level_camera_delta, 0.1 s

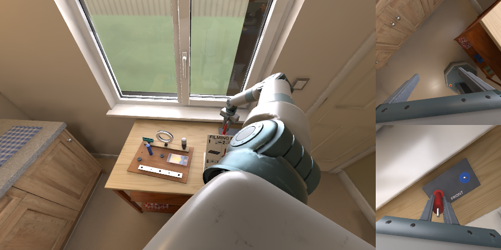R 295 800 713, 0 100 1, 69 0 -72, 24. L -528 614 -82, 0 100 0, 63 0 78, 128. Base. Head -51 47. Camera 1670, 0 73 68, 100 0 0

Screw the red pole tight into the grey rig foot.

R500499499500575500492 L500500500500500500500 E500500
